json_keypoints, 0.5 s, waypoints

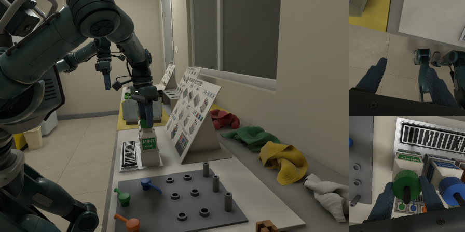R 420 -135 172, 2 0 -100, -22 98 -1, 41. L 344 287 252, 1 0 -100, -18 -98 0, 65. Base. Camera 241 -903 392, 33 91 -26, 93 -36 -5
{"right": {"points": [417.7, -134.7, 291.5, 426.2, -165.0, 171.8, 412.9, -105.6, 171.3]}, "left": {"points": [343.0, 286.9, 371.9, 336.2, 244.7, 252.0, 351.1, 328.4, 251.8]}, "base": [0.0, 0.0, 0.000]}

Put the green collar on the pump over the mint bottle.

{"right": {"points": [416.8, -134.3, 289.3, 396.3, -152.6, 169.2, 440.1, -118.5, 169.4]}, "left": {"points": [343.2, 286.7, 372.1, 336.3, 244.5, 252.1, 351.3, 328.3, 252.0]}}
